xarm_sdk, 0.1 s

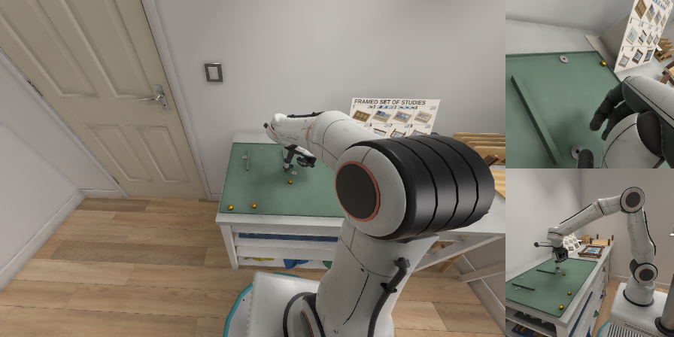R 615 49 47, 0 0 -100, 59 -81 0, 19, tips 24 38 155, 24 95 157, 9 62 106, -14 58 94, -30 56 84. Base. Camera 22 169 609, 70 10 -71, 15 -99 0
arm.set_servo_cartesian([615.2, 48.9, 46.6, 180.0, 0.3, 35.9])
arm.set_gripper_position(116)
arm.move_thumb(24.3, 38.5, 154.8)
arm.move_index(24.3, 94.9, 156.8)
arm.move_middle(9.1, 61.9, 105.7)
arm.move_ring(-14.2, 57.6, 93.9)
arm.move_little(-30.4, 55.6, 84.5)
base.move(0.0, 0.0, 0.0)

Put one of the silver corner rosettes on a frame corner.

arm.set_servo_cartesian([611.8, 49.1, 20.6, 180.0, 0.3, 36.0])
arm.move_thumb(24.3, 38.2, 154.9)
arm.move_index(24.1, 94.4, 156.8)
arm.move_middle(8.6, 61.9, 105.6)
arm.move_ring(-14.2, 57.8, 93.8)
arm.move_little(-29.6, 55.9, 83.7)
base.move(0.1, -0.1, 0.0)
